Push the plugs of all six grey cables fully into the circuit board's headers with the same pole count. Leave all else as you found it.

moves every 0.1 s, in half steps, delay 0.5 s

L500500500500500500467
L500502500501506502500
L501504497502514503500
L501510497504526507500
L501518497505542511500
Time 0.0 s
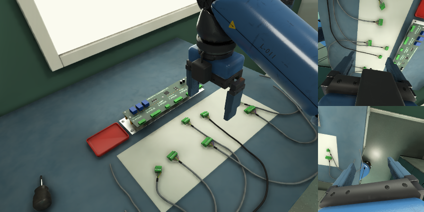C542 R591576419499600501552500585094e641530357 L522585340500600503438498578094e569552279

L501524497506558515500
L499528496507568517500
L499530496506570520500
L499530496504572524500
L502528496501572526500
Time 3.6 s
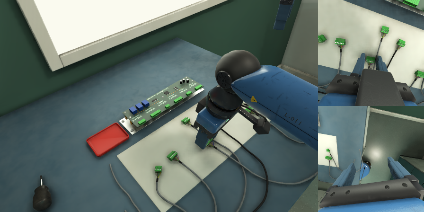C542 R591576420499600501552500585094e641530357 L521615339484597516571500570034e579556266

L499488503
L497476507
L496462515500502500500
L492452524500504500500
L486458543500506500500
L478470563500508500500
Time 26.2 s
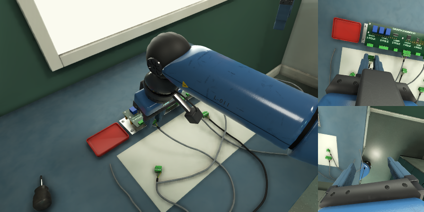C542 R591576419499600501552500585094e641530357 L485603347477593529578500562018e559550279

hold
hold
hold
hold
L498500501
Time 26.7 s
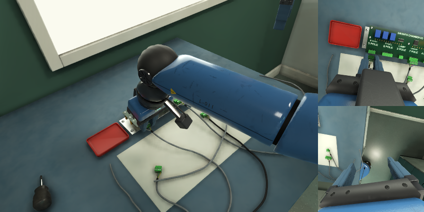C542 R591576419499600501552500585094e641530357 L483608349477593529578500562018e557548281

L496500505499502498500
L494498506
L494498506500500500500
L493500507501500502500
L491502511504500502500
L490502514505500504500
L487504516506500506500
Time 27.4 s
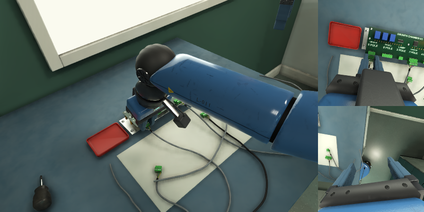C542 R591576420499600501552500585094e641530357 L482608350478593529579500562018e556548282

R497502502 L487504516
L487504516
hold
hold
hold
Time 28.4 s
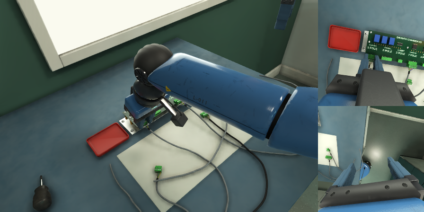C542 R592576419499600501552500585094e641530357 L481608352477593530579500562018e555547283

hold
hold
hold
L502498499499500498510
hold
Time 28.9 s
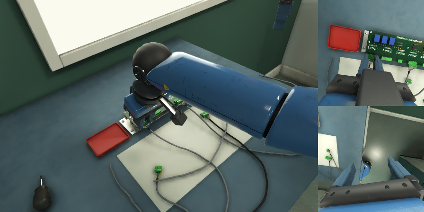C542 R591576420499600501552500585094e641530357 L481608352477593529579500562018e555547283

hold
hold
L502492499
L504484495500500500517
L505476489500504500500
L508472483498510501500
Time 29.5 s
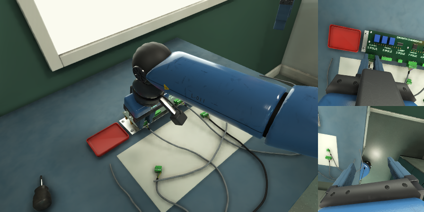C542 R591576419499600501552500585094e641530357 L481608352478593529578500562028e555547283

L510478472497518499500
L512488461499526498500
L513496455499532498500
L512498453497534499500
L512500451497534499500
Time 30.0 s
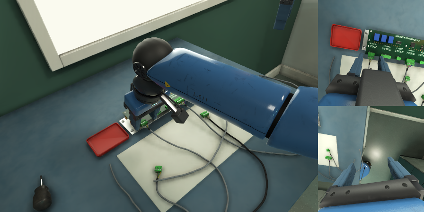C542 R591576420499600501552500585094e641530357 L482604350478593529580500560045e556548281

L512500451500534500500
L514500452502534499500
L514500452502534499500
L513506455500532500500
L511514459500530500500
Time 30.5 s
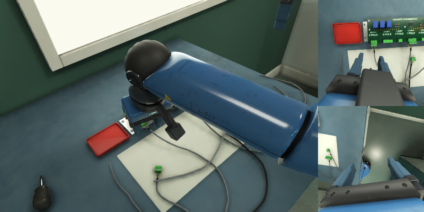C542 R591576419499600501552500585094e641530357 L485601338487594532593500536045e559551274

L509524463500524500500
L508528468500520500500
L506524477500514500500
L504516488500508500500
L501508494
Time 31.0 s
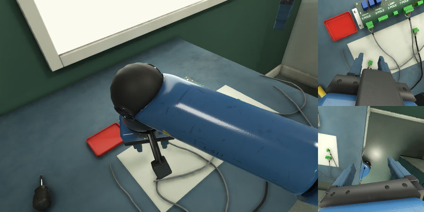C542 R591576419499600501552500585094e641530357 L489603324500594535600500501045e561552269

hold
hold
hold
hold
L501508502500500500478
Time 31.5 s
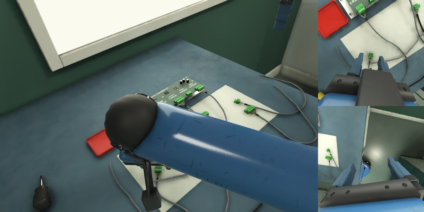C542 R591576419499600501552500585094e641530357 L490608319504594535599500489045e562553267

L503516505
L502522506
L501524504
L501518502
L500512500
L500506500
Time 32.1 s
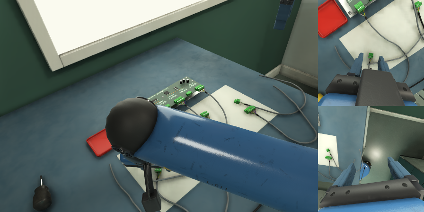C542 R591576419499600501552500585094e641530357 L490610319504594535599500490045e562553267

hold
hold
L502500499500500500477
hold
L500498500
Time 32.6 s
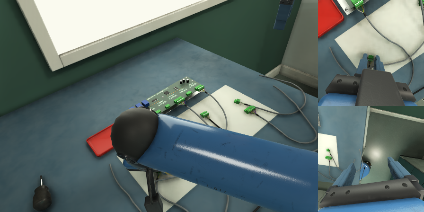C542 R591576419499600501552500585094e641530357 L490615320504594535599500490023e561552268

hold
hold
hold
L500492500
L499484498
L496474498
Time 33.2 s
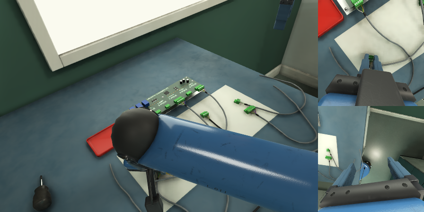C542 R591576419499600501552500585094e641530357 L490615320504594535599500490015e561552268

L496462501500498500500
L499456506500494500500
L508458512500490500500
L520464530499482498500
L532470548499474498500
L541482564498470501500
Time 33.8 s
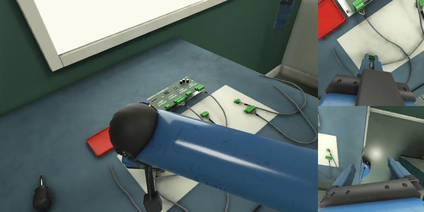C542 R591576419499600501552500585094e641530357 L490609320503594535600500490015e561552268

L548494574498468501500
L548496578500468500500
L547498580499470498500
L548498581500470500500
L548498581503470501500
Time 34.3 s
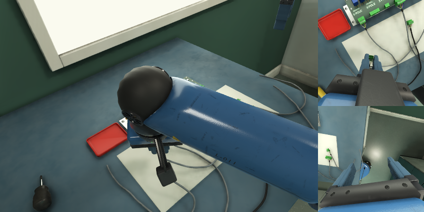C542 R591576419499600501552500585094e641530357 L495600328498594534600500507015e566553269

L549496580503470501500
L548496578502470499500
L543502575502472499500
L534510569503476501500
L516522552503484501500
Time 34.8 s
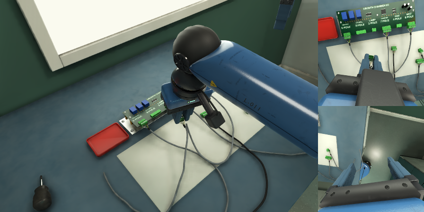C542 R591576419499600501552500585094e641530357 L510600353486594531592501539015e570553275

L500532536503490501500
L492530524
L490522517
L491512508
hold
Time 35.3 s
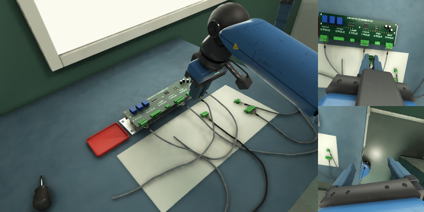C542 R591576420499600501552500585094e641530357 L520601371479594528581500559015e570550286

L498500501
L500500500
hold
hold
hold
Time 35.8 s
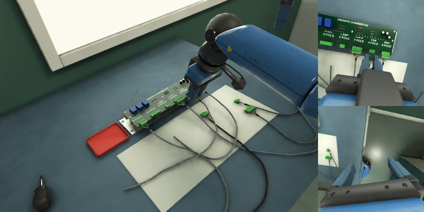C542 R591576419499600501552500585094e641530357 L518608376478594528579500562015e568549289

L499498503
L496498505500498500500
L494500506
L494500506
L494500509501500502500
L491500511502500503500
L489500512505500504500
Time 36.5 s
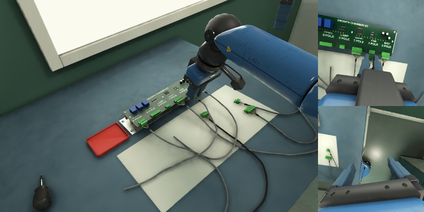C542 R591576419499600501552500585094e641530357 L517608377478593528579500562015e568548290

L488502515
L488502515505500504500
L488502515
hold
hold
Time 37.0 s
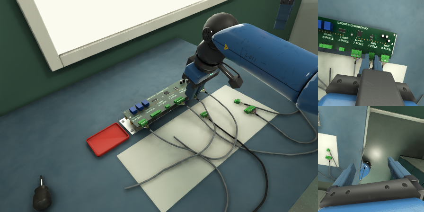C542 R591576419499600501552500585094e641530357 L516608378478593528578500562015e567547292

hold
hold
L496500505500500500500
L498498501499500498500
L500498500499500498500
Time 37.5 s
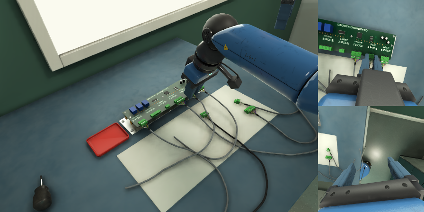C542 R591576419499600501552500585094e641530357 L516608379477593529578500562015e566547292

L503498498
L503498498500500500500
hold
hold
hold
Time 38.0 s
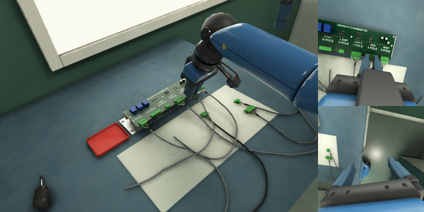C542 R591576420499600501552500585094e641530357 L516608379478593528578500562015e566547292

L502498499500500500510
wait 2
L502496499
L502490496
L506484494500500500536
L512478492
L522472490
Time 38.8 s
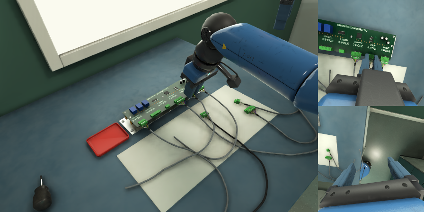C542 R591576419499600501552500585094e641530357 L516608379478593528578500562017e566547292

L544478483499502498500
L566488477499504498500
L581494474500504500500
L588498469498504501500
L590500468500504500500
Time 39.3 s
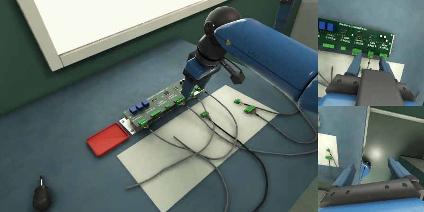C542 R591576420499600501552500585094e641530357 L520602377478593528578500562061e568549290

L587502472500504500500
L577508475499504498500
L563516479
L546524486499502498500
L532530490
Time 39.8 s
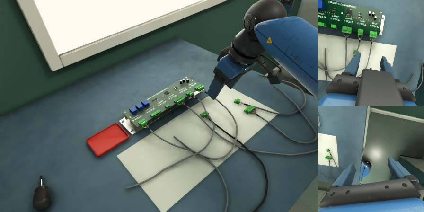C542 R591576420499600501552500585094e641530357 L541601370479593529581500559061e578554278

L520524494500502500500
L511516495
L506506498
hold
L500500500
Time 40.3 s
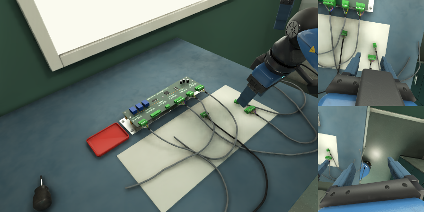C542 R591576419499600501552500585094e641530357 L557607364480594528582501557061e583555270

hold
hold
hold
L498502504495500496478
L494506506489500491500
L494510509486498490500
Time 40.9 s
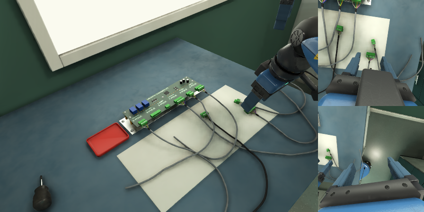C542 R591576420499600501552500585094e641530357 L558608364480594528582500557061e583555269

L494514509487498492500
L496516505492500496500
L500518500
L500514500
L499510498
hold
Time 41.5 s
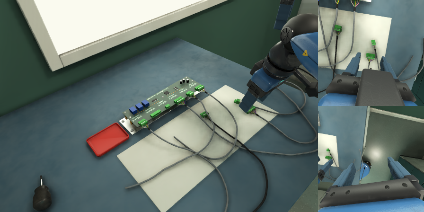C542 R591576420499600501552500585094e641530357 L557611366486597520582500558039e581554276

L502502499
hold
hold
L500498500499500498462
hold
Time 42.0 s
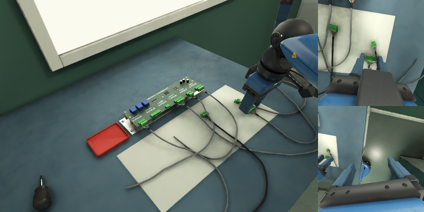C542 R591576419499600501552500585094e641530357 L557614366487597518582500557039e581554277

hold
hold
hold
hold
L497490499
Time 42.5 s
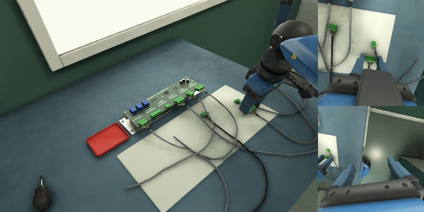C542 R591576419499600501552500585094e641530357 L557614366487598518582500557033e581554277

L494478499
L491460497500498500500
L485446496
L471448493
L456458491
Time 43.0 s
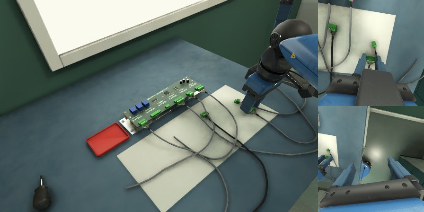C542 R591576420499600501552500585094e641530357 L556613366487598518582500557030e581554277

L435472486500498500500
L417486481
L407494481500498500500
L404498480499498503500
L403498478499498503500
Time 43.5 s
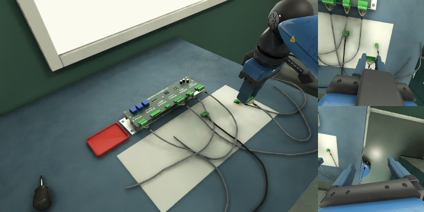C542 R591576419499600501552500585094e641530357 L550601365487598518582500558030e579554278

L403498478
L403498478500496500500
L404498480
L409502484
L419508487499498503500
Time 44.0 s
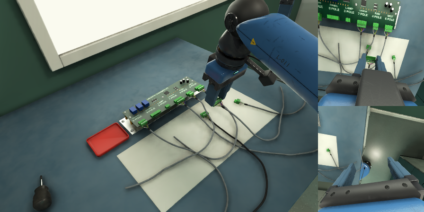C542 R591576419499600501552500585094e641530357 L524599359487597518580500559030e572552280

L438520498
L458530509
L476530514
L486524515
L492512510
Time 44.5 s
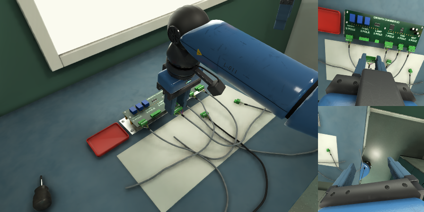C542 R591576419499600501552500585094e641530357 L499600354487598517579500561030e560548285

L496502505
hold
L502500499
hold
hold
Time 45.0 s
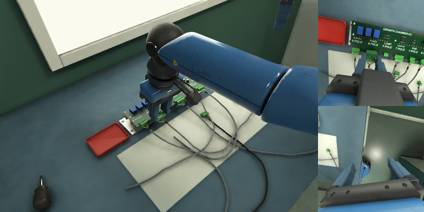C542 R591576420499600501552500585094e641530357 L491607358486597517579501561030e555545289

hold
L499500503
L498500504
L496500505
L494500506
L492500510503500501500
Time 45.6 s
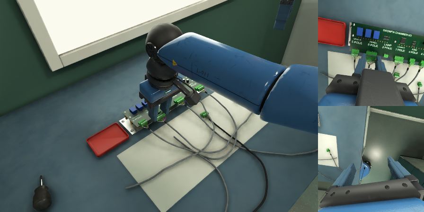C542 R591576420499600501552500585094e641530357 L491607358486597517579501561030e555545290

L490502514505500504500
L487502516506500506500
L485504520506500506500
L483504521506500506500
hold
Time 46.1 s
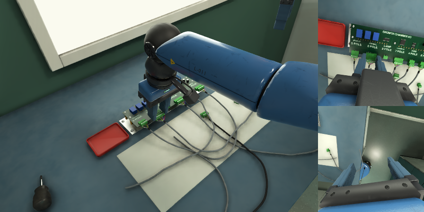C542 R591576419499600501552500585094e641530357 L490607359486598517579500561030e553544291

L485504520
hold
hold
R495504503 L488506515
hold
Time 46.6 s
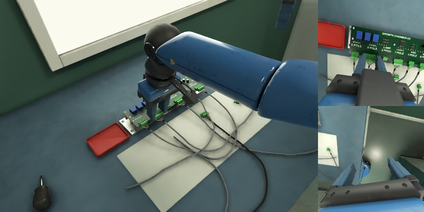C542 R592575419499600501552500585094e641530357 L490607360485597519579501561030e553543291

L494502509501500502500
L499500503499500498500
L502500499499502498500
L503498498499502498500
hold
hold
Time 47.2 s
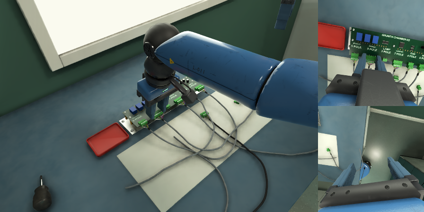C542 R592575419499600501552500585094e641530357 L489607360484597519579501562030e553543292

hold
hold
L502498499499500498510
hold
hold
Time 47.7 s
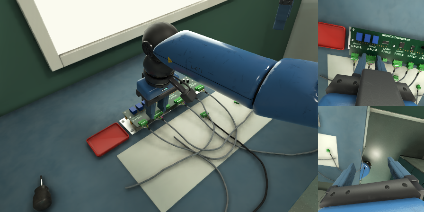C542 R591576420499600501552500585094e641530357 L489607360485597518579501562030e553543292

hold
L503492498
L505484497
L512476497
L524472500501498502500
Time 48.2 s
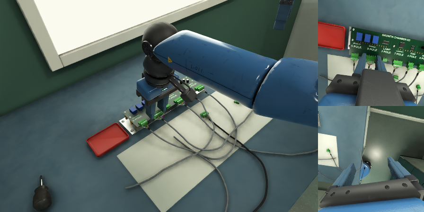C542 R591576419499600501552500585094e641530357 L489607360486597517579500562038e552543292

L544478509502492503500
L568486515502488503503
L583494519502488503500
L588498523502486503500
L591500523503484505500
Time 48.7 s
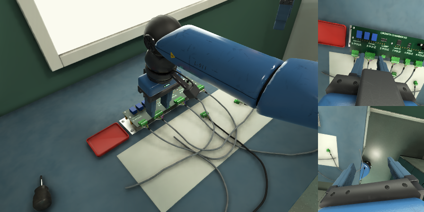C542 R591576419499600501552500585094e641530357 L494602360485597518578501563040e555545290

L591500523505486504500
L592500522504486502500
L591500523504486502500
L591500523505486504500
L587502521505486504500
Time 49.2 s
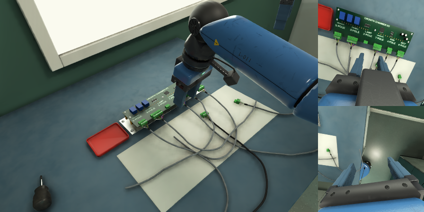C542 R591576420499600501552500585094e641530357 L515601365479596518569502572043e568550286

L576508519505486504500
L561516515504488502500
L543526510503492501500
L529530507501494502500
L518524505501494502500
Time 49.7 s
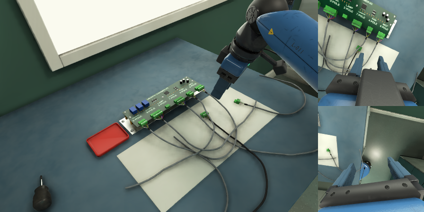C542 R591576419499600501552500585094e641530357 L542601372472594519558501582043e578552284

L511516502
L506506501
hold
L500500500
hold
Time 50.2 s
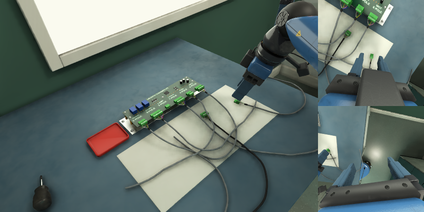C542 R591576419499600501552500585094e641530357 L551608374469593518551500586043e581552284

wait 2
L498508501500500500477
L495516503
L495522503
L497524502
L497520499
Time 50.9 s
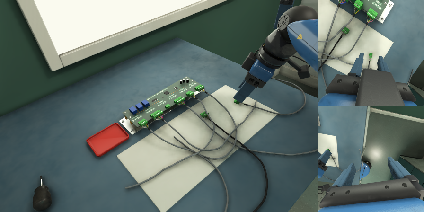C542 R591576419499600501552500585094e641530357 L552608374469593518551500586043e581552284

L500512500
hold
L500500500
hold
L500500500500500500480
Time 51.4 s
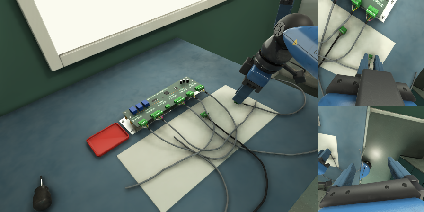C542 R591576419499600501552500585094e641530357 L551614375469593518551500586020e581552285

hold
hold
hold
hold
hold
L499488498
